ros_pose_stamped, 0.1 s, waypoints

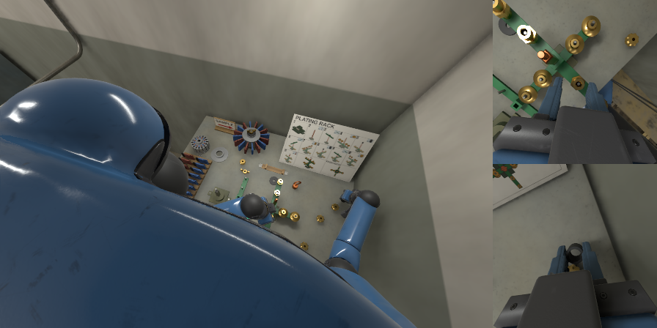R 585 -245 902, 34 1 -94, 4 -100 0, 25. L 266 42 1018, 27 -24 -93, -66 -75 0, 40. Base. Camera 85 36 1751, 39 27 -88, 56 -83 0
right_pose: {position: {x: 0.5847, y: -0.2455, z: 0.9016}, orientation: {x: -0.984, y: -0.017, z: -0.175, w: 0.003}}
right_gripper: {position: 0.0255}
left_pose: {position: {x: 0.2663, y: 0.0422, z: 1.0184}, orientation: {x: 0.920, y: -0.346, z: 0.172, w: 0.067}}
left_gripper: {position: 0.0396}
base: {forward: 0.0000, left: 0.0000, turn_left: 0.000}

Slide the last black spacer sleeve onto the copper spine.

right_pose: {position: {x: 0.5405, y: -0.1960, z: 0.9383}, orientation: {x: -0.983, y: -0.057, z: -0.175, w: 0.010}}
right_gripper: {position: 0.0156}
left_pose: {position: {x: 0.2671, y: 0.0713, z: 1.0258}, orientation: {x: 0.938, y: -0.283, z: 0.190, w: 0.056}}
base: {forward: 0.0001, left: -0.0004, turn_left: 0.000}
